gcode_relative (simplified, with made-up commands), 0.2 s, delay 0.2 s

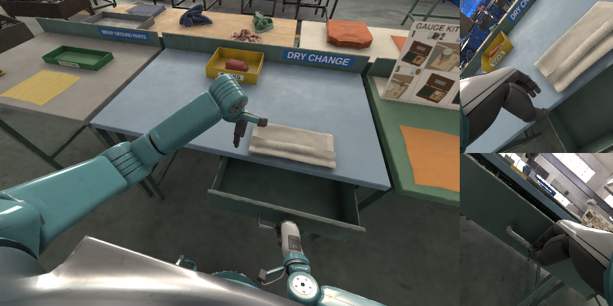R 341 -96 732, 38 14 -91, 92 0 38, 0, tips 16 44 123, 21 53 126, 5 45 123. L 531 99 932, -18 0 -98, -98 0 18, 40, tips 15 -19 124, 21 -74 126, 4 -74 125. Base. Head 15 53. Camera 127 19 1395, 58 16 -80, 26 -97 0

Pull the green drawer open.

T1 G91 G1 X-29.4 Y0.0 Z-0.4 A0.1 B2.9 C0.3 S0.0
